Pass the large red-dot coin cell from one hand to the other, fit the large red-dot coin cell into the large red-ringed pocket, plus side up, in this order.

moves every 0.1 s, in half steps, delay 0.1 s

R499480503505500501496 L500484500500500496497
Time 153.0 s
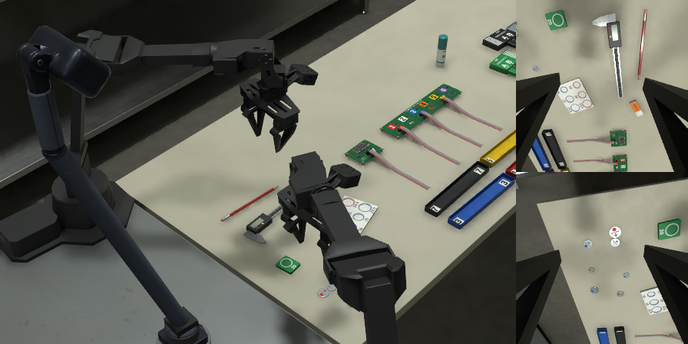C540 R520792540500600499436501577066 L497773601499600500436499577066

R502492508 L504496502498494497500
R506514518504502502490 L511514503493486500495
R510540529503502505500 L518534508488476500500
R515568542501504506491 L526550513485468502495
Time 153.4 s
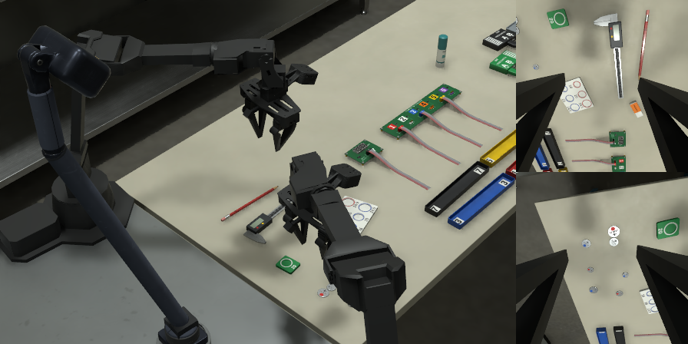C540 R520793541500600500437500577054 L498773601499600498434501575058

R521582552501504509500 L528556516481462504500
R525592559501506509494 L530556515480460502495
R527592558502506508500 L531556517479458500500
R523590551502506508500 L531556517479458500496
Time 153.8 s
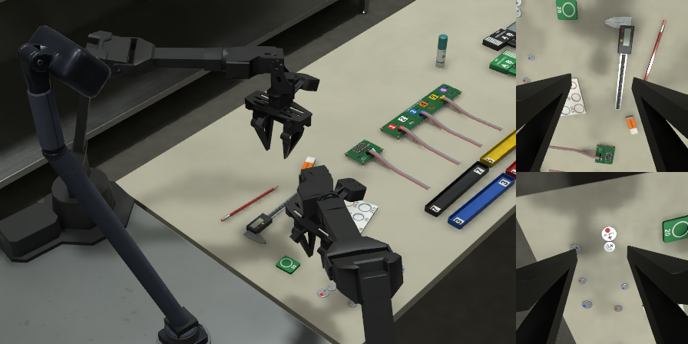C540 R523807548496600497438499579040 L502782603499599489420505560048

R519580540 L533556518479458500500
R512568528502504503500 L533558518478458501495
R508552518 L532558516478458501500
R505540513 L531556514480458502500
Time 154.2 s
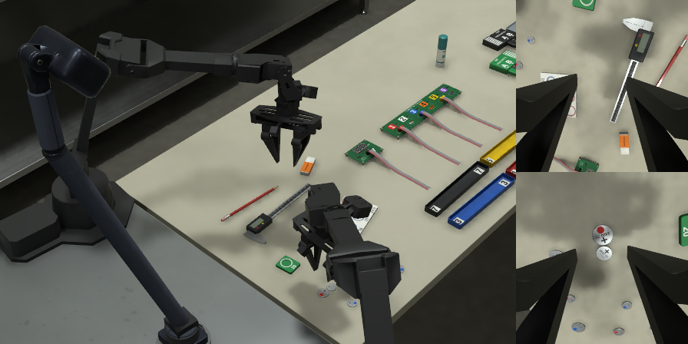C540 R525822552493600496440499580040 L507791606501598478409510540039

R504526511 L528548512482464501500
R504520507 L521536509487470501500
R505512504 L516524507488480500500
L509512504493486500497
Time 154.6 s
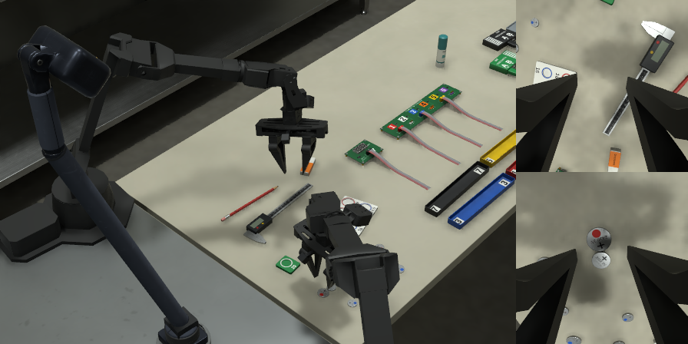C540 R526827553493600497441498580040 L511799607505595470403512520039

L505504501497494499497
hold
L502496499499498498500
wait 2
R503508501503502501497
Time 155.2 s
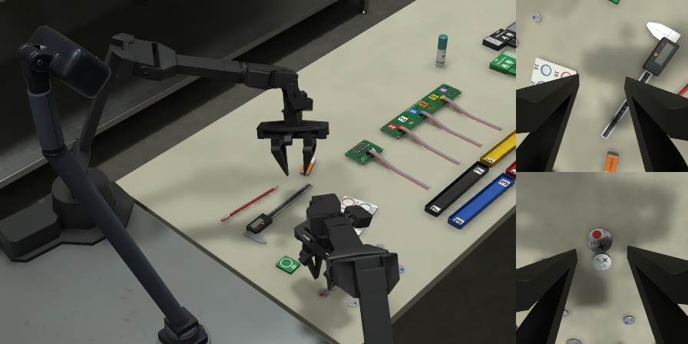C540 R526828553493600497441498580040 L512800608506595469402512518036

R504522500
R504530500
R504528500501502502500
R503522501
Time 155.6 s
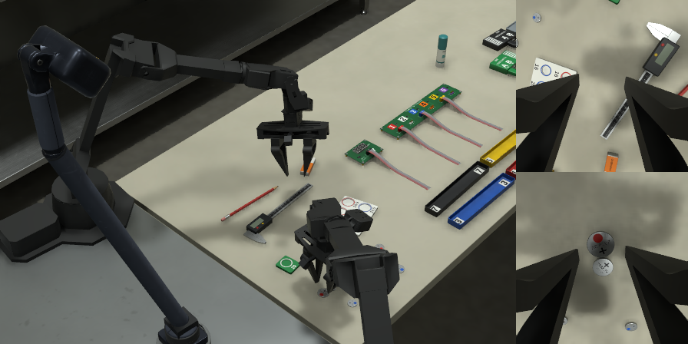C540 R526831553493600497441498581037 L512800608506595469402512518036

R504514502
hold
hold
hold
